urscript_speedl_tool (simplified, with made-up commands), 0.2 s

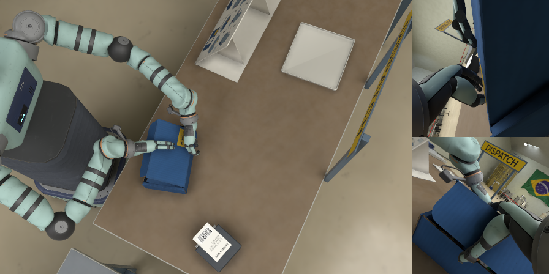R -264 1534 447, 34 92 20, 94 -34 -6, 81, tips 13 -16 100, 17 97 99, 3 99 100. L -133 1570 447, 27 93 -26, 7 25 97, 16, tips 13 -25 104, 18 -54 105, 3 -54 105. Base. Camera 2422, -6 95 30, 100 6 0

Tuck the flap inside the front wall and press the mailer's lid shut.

right: speedl(in_tool([0.010, -0.024, -0.022, 0.00, 0.00, 0.00]), a=5)
right: rq_move(0)
right: set_thumb([0.000, 0.000, 0.000])
right: set_index([0.000, -0.001, 0.005])
right: set_middle([0.000, 0.000, 0.000])
left: speedl(in_tool([0.000, 0.000, 0.000, 0.00, 0.00, 0.00]), a=5)
left: rq_move(205)
left: set_thumb([0.000, 0.000, 0.000])
left: set_index([0.000, 0.000, 0.000])
left: set_middle([0.000, 0.000, 0.000])
set_base([0.000, 0.000, 0.00])
